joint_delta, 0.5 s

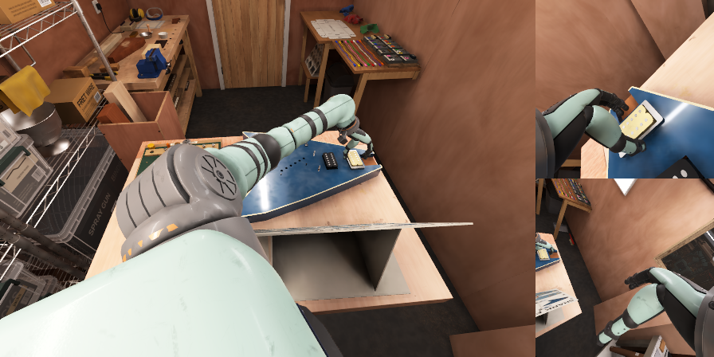R joints 147 41 -86 88 -103 109 -138, 341 38 573, 0 0 -100, 100 0 0, 81, tips 13 -10 103, 18 89 104, 3 90 105. L joints 37 42 -8 55 84 -76 -15, 576 419 64, -2 -1 -100, -91 42 1, 55, tips 13 -5 105, 20 -73 105, 6 -73 105. Torso joints 434. Base. Head 60 49. Camera 33 70 603, 32 57 -75, 87 -50 0

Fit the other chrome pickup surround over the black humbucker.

R501500500500500500501500 L364590551701573442586499t500500500i500500500m500500500 B500500500 E499499
